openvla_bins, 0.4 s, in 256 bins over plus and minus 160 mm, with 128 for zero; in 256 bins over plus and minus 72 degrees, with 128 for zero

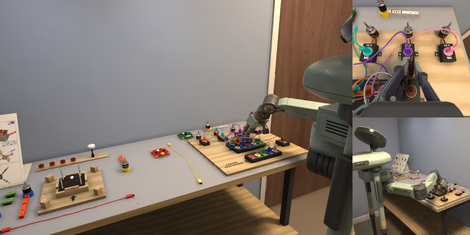R 375 82 1274, -20 58 79, 93 -16 35, 12. Base. Camera 539, -5 -95 -31

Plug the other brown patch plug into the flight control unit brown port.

131 121 118 123 129 126 22 128 128 128
